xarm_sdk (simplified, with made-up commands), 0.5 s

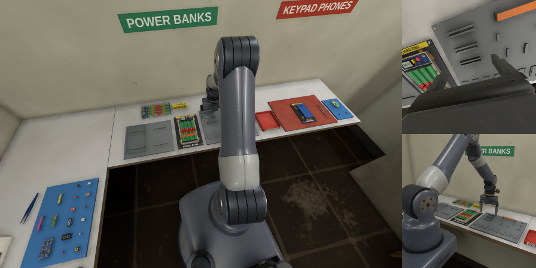R 550 -110 842, -1 1 -100, -11 -99 -1, 102. Base. Camera 9 131 1525, 53 -17 -83, -31 -95 0
arm.set_servo_cartesian([549.7, -109.7, 841.7, -179.7, 0.8, -6.4])
arm.set_gripper_position(786)
base.move(0.0, 0.0, 0.0)

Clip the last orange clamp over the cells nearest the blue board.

arm.set_servo_cartesian([603.5, -231.7, 836.3, -179.8, 0.3, -6.4])
base.move(-0.1, -0.1, 0.0)
